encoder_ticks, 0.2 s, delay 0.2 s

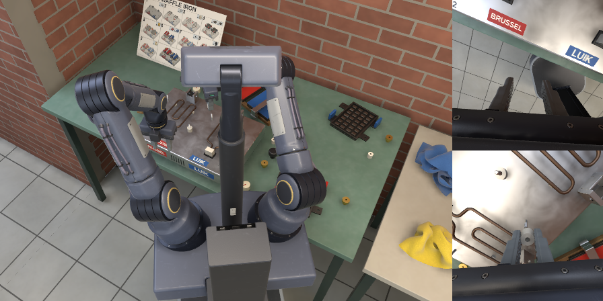R joints -20 62 10 63 -29 67 -57, 566 25 974, 1 0 -100, 99 13 1, 19. L joints -14 20 -11 121 -24 43 5, 371 204 987, 0 0 -100, -31 -95 0, 42. Torso joints 580. Base. Camera -532 50 2096, 61 -5 -79, -9 -100 -1
1819,2751,2161,2763,1712,2815,1394,19,1884,2276,1920,3430,1771,2534,2100,42,580,0,0,2048

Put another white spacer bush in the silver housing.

1816,2752,2166,2766,1711,2817,1381,0,1884,2276,1920,3430,1771,2534,2100,42,580,0,0,2048
